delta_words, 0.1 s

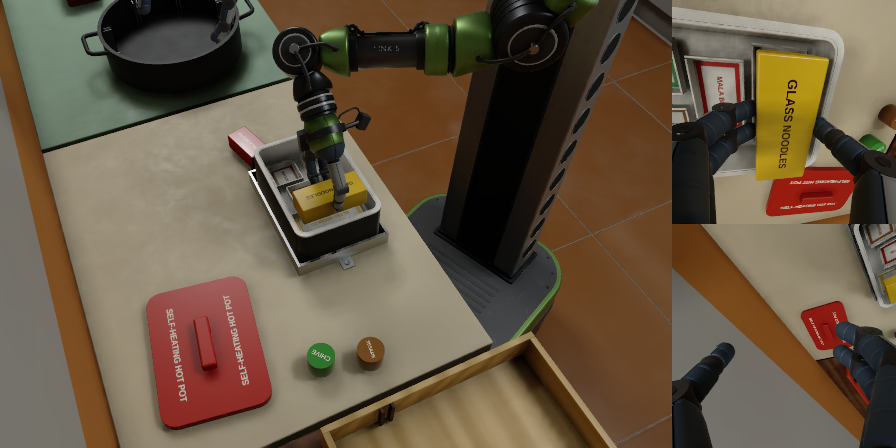R -218 545 804, -33 90 -28, 94 30 -13, 91, tips 0 -55 146, 12 53 147, -12 53 147. L -7 830 720, 8 98 -18, 41 -20 -89, 46, tips 0 32 145, 12 -31 147, -12 -31 147. Base. Camera 947, 0 79 62, 100 0 0

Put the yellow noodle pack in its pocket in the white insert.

R right 0 open 1t500501500i500500500m500501500 L down 24 tipaway 0 close 15t500490498i500509498m500509498 B500500500
